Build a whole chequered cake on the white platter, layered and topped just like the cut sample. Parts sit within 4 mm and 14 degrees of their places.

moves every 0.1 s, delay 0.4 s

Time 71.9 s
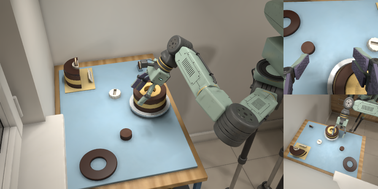C541 R490697470441580489482500598073e565660394

R494529487
R497521494499499501500
R499510498
R500503500500500500500
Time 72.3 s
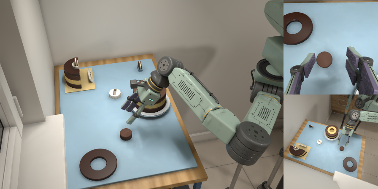C541 R482708454441580488480500598059e571670388

hold
hold
R500504500
R499508500
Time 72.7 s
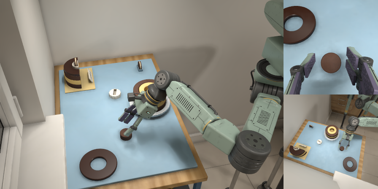C541 R481716452440579487480500598060e571673387

R499511500
R500511500
R501510501
R500508500
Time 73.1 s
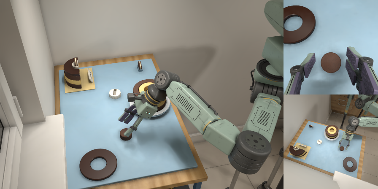C541 R481717452440579488480500598059e571674387

hold
R500501500
hold
R500500500500500500477
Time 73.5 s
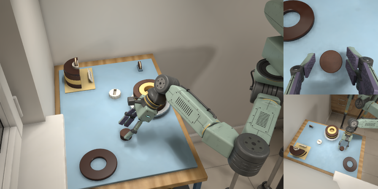C541 R481721452440579488480500598060e571676387

R500501500
hold
hold
hold
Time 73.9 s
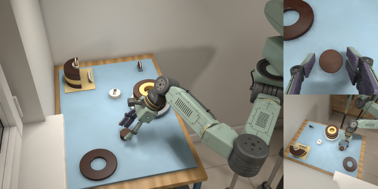C541 R481722452440579488480500598058e571676387

hold
hold
hold
hold
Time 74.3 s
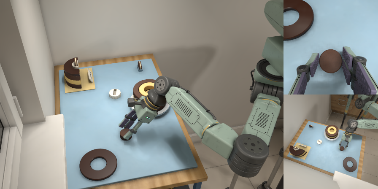C541 R481722452440579488480500598042e571676387

hold
hold
hold
hold
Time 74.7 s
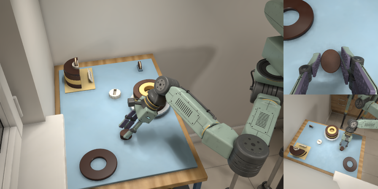C541 R481722452440579488480500598038e571676387

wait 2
R500490501
R501477502500501500500e502485501
R504462509500503500500e501477503
R509455517500505500500
R514456527500505500500
R519461536500505500500
R522470542500506500500
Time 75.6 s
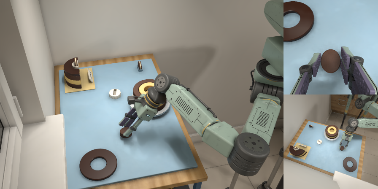C541 R481716453440579488481500598038e572671387

R525477547500506500500e483478518
R526486548500506500500e481479521
R526493548500506500500e479482523
R525501547500505500500
